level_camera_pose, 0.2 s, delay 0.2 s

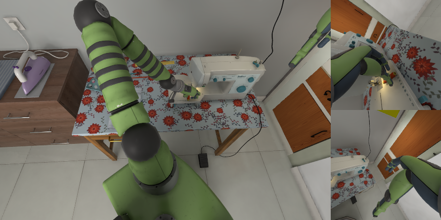R 367 261 339, 0 100 0, 79 0 62, 118, tips 15 -28 141, 23 110 144, 6 110 144. L 139 754 564, 11 90 41, -99 6 12, 30, tips 15 -18 147, 23 -63 144, 6 -63 144. Camera 859, 0 85 53, 100 0 0
R592565335500600500579500562118t500500500i500500500m500500500 L535688391511590541401506512030t500500500i500500500m500500500

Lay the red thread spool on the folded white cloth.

L536693393511590541401506512030
